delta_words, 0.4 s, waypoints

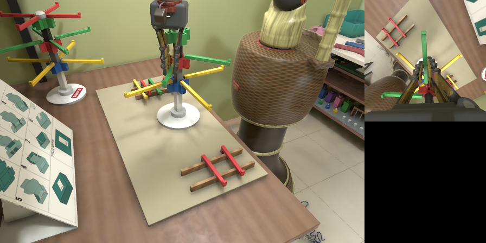R -33 332 677, 0 100 -1, -98 0 19, 11. Base. Camera 634, 0 62 78, 100 0 0

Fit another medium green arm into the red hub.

R left 6 up 19 away 47 cw 4 close 11
